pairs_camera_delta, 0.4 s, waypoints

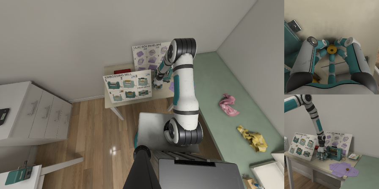R 166 -91 1053, 0 44 90, -91 38 -18, 33, tips 0 -25 146, 24 -8 146, 15 20 146, -13 20 145, -22 -7 145. Base. Camera 921, 0 -44 -90

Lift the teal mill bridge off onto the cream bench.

position x=+0 y=-2 z=-4 grip=+7 thumb thumb_x=+0 thumb_y=-3 thumb_z=+1 index index_x=+3 index_y=-1 index_z=+1 middle middle_x=+1 middle_y=+2 middle_z=+1 ring ring_x=-3 ring_y=+3 ring_z=+1 little little_x=-3 little_y=-1 little_z=+1
